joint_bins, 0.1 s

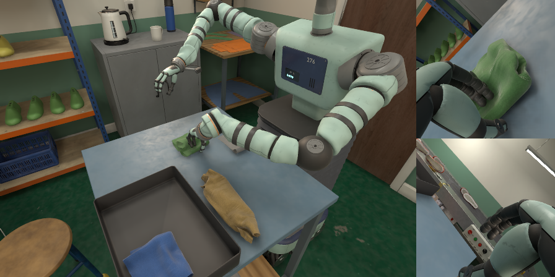R joints 86 105 -100 124 -32 -15 135, 515 -323 162, 49 21 -85, 77 34 53, 50, tips 13 8 105, 18 70 105, 4 71 105. L joints 69 22 -60 82 88 -61 0, 495 -100 14, 1 -7 -100, -18 98 -7, 29, tips 13 -19 104, 18 -60 105, 3 -61 105. Torso joints 202. Base. Camera 818 510 576, -41 -68 -60, -85 53 -1

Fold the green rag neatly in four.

128 128 128 128 128 128 128 156 128 128 128 128 128 128 128 128 128 128 127 128 127 128 128 128 67 128 127 128 128 130 128 128 129 129 128 128 128 128
